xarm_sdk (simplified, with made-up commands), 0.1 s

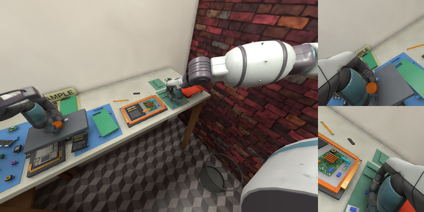R 613 -366 4, 0 -1 -100, 100 -4 0, 0, tips 24 45 133, 28 68 135, 9 54 84. L 629 143 118, 2 -3 -100, -100 0 -2, 28, tips 21 -34 153, 34 -82 154, 9 -82 155. Base. Camera 248 -43 428, 60 -38 -70, -53 -85 0
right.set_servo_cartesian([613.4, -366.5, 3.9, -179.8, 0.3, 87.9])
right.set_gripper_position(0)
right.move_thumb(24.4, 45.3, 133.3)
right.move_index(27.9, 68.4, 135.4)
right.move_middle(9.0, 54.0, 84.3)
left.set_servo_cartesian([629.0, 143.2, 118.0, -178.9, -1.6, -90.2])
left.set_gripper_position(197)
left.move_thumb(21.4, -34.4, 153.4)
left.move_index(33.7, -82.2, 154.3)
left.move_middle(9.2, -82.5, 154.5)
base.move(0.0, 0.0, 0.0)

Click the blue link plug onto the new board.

right.set_servo_cartesian([612.9, -361.5, 17.9, -179.8, 0.4, 87.9])
right.move_thumb(24.4, 51.3, 130.3)
right.move_index(28.2, 64.5, 132.9)
right.move_middle(9.0, 54.0, 80.3)
left.set_servo_cartesian([629.2, 143.3, 118.3, -178.9, -1.6, -90.2])
left.set_gripper_position(90)
left.move_thumb(21.8, -45.5, 150.6)
left.move_index(32.7, -76.7, 153.5)
left.move_middle(8.7, -78.0, 152.7)
